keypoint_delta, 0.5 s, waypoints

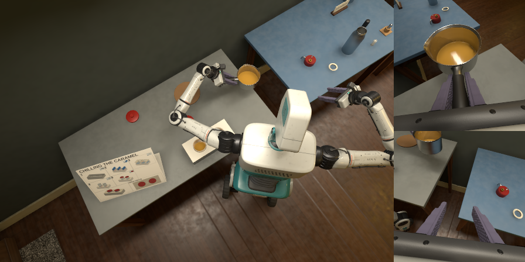R 596 1365 668, -44 75 50, 76 0 66, 64. L 110 1443 814, 67 73 11, 17 -1 -99, 27. Base. Camera 1630, -8 94 33, 100 8 0

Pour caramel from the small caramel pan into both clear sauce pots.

R500500500500500500500500500 L499499500498499527507499474 B499500500
